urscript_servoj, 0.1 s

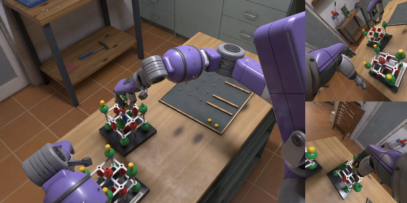R joints 107 42 -71 95 55 -81 53, 614 -169 237, 4 -1 -100, 100 -4 4, 8, tips 15 36 124, 24 58 125, 6 59 125, -10 43 55. L joints 102 25 -44 62 75 -86 -24, 645 132 277, 0 0 -100, -62 79 0, 96, tips 15 12 123, 21 -106 124, 4 -106 125, -13 -107 122. Torso joints 458. Base. Camera 246 419 978, 28 -63 -73, -93 -35 -6
servoj([1.8602, 0.7307, -1.2477, 1.6595, 0.9602, -1.4124, 0.9167]) # right
rq_move(235) # right
set_thumb([0.015, 0.036, 0.124]) # right
set_index([0.024, 0.058, 0.125]) # right
set_middle([0.006, 0.059, 0.125]) # right
set_ring([-0.010, 0.043, 0.055]) # right
servoj([1.7877, 0.4348, -0.7730, 1.0735, 1.3044, -1.5030, -0.4185]) # left
rq_move(0) # left
set_thumb([0.015, 0.012, 0.123]) # left
set_index([0.021, -0.106, 0.124]) # left
set_middle([0.004, -0.106, 0.125]) # left
set_ring([-0.013, -0.107, 0.122]) # left
set_torso([0.458])
set_base([0.000, 0.000, 0.0000])

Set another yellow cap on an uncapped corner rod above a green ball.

servoj([1.8600, 0.6366, -1.2693, 1.5689, 0.9237, -1.3906, 0.9284]) # right
rq_move(255) # right
set_thumb([0.015, 0.048, 0.121]) # right
set_index([0.023, 0.053, 0.123]) # right
set_middle([0.006, 0.052, 0.123]) # right
set_ring([-0.010, 0.042, 0.056]) # right
servoj([1.7854, 0.4343, -0.7736, 1.0743, 1.3043, -1.5017, -0.4177]) # left
